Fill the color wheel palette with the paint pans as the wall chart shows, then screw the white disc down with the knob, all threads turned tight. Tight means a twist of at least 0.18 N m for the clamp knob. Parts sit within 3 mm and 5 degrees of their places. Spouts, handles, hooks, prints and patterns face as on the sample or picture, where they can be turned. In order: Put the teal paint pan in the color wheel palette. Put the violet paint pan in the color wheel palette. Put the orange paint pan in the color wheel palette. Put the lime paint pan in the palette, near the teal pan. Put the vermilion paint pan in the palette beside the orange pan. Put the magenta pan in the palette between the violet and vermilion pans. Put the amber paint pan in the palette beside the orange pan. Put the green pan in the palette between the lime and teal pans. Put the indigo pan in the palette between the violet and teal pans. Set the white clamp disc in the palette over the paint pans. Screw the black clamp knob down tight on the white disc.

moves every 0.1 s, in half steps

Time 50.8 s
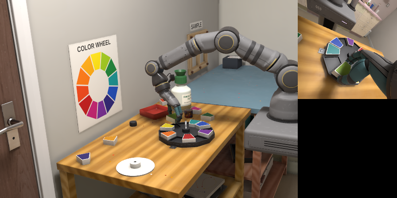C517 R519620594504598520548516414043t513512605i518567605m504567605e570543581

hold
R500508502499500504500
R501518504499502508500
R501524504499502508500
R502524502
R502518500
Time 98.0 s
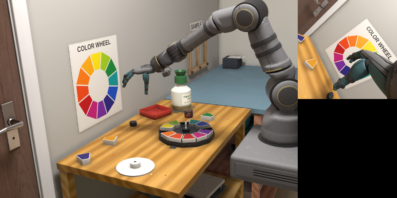C517 R480584579467593518408464514077t512494605i518584605m503584606e574517525

B496557498
B496550498
B497542498
B497532499
B498520499
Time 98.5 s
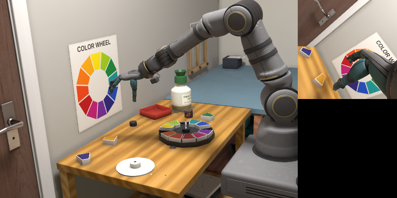C517 R470584559467593518408465515077t512494605i518584605m503584606e563517503

B499508500
hold
hold
hold
hold
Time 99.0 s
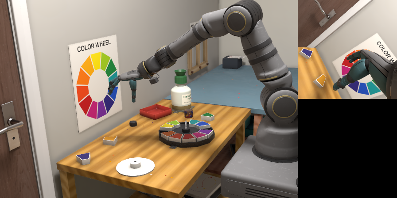C517 R470584558467593518408464515077t512494605i518584605m503584606e563517501

hold
hold
R487512508497500496500
R472528516495500493500
R455554527492500485500
R443578535486500476500
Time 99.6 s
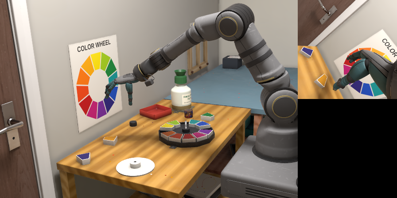C517 R466589561472595515406470515077t512494605i518584605m503584606e557520503

R435604540483500466500
R435622540480500463500
R444628533480500463500
R455622525483500468500
R470606519487500478500
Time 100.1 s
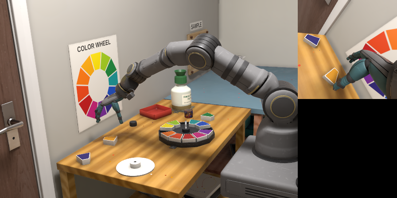C517 R455613567495600503402495517077t512494605i518584605m503584606e537541510

R481586511492500487500
R491558507
R496536503497500496500
hold
hold
